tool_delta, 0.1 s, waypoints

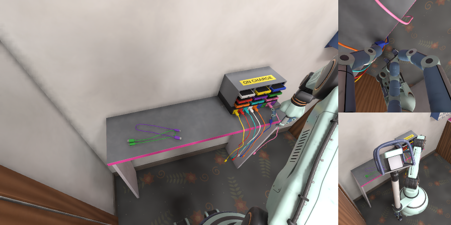R 566 634 465, 0 100 -1, 42 0 -91, 25, tips 0 -32 147, 13 8 147, -13 7 146. Base. Head -15 50. Camera 1524, 0 77 64, 100 0 0

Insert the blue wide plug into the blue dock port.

R500490502500500501499t500500500i500500500m500500500 B500500500 E498500
